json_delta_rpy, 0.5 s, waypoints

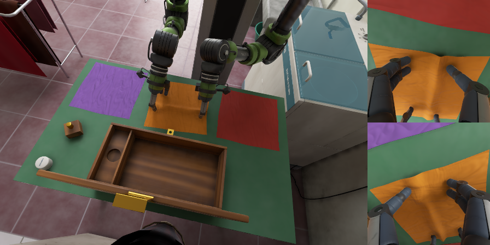R 410 -210 17, -1 0 -100, -99 16 1, 71, tips 0 -45 145, 12 43 146, -12 44 146. L 396 -31 17, -1 0 -100, 100 8 -1, 71, tips 0 45 145, 12 -43 146, -12 -44 147. Base. Camera 833 -67 651, -48 -3 -88, -20 98 8

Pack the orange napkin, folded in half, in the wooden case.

{"right": {"position": {"x": 0.1, "y": 1.8, "z": -2.2}, "rotation": {"roll": 0.1, "pitch": -0.1, "yaw": -0.3}, "grip": 0.37, "thumb": {"thumb_x": 0.0, "thumb_y": 12.7, "thumb_z": 0.0}, "index": {"index_x": 0.0, "index_y": -11.8, "index_z": -0.1}, "middle": {"middle_x": 0.0, "middle_y": -11.9, "middle_z": 0.0}}, "left": {"position": {"x": 0.0, "y": -0.1, "z": -1.4}, "rotation": {"roll": 0.0, "pitch": -0.1, "yaw": 0.0}, "grip": 0.37, "thumb": {"thumb_x": 0.0, "thumb_y": -11.8, "thumb_z": 0.0}, "index": {"index_x": 0.0, "index_y": 11.9, "index_z": -0.1}, "middle": {"middle_x": 0.0, "middle_y": 12.0, "middle_z": 0.0}}, "base": {"forward": 0.0, "left": -0.1, "turn_left": 0.0}}
